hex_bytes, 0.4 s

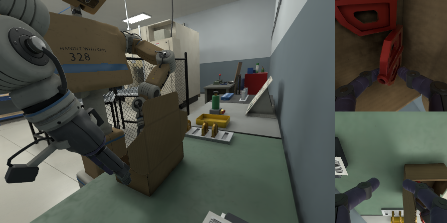R -115 186 254, 26 91 34, -80 0 60, 34, tips 0 -26 146, 0 25 147. L -86 324 482, 14 80 -59, 75 -48 -47, 19, tips 0 18 145, 0 -17 146. Base. Camera 377, -2 26 97, 100 8 0

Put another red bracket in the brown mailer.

800800800800800800B988008008008008008008507178AB9E97FE71183D80082C80080074E7F8800800800
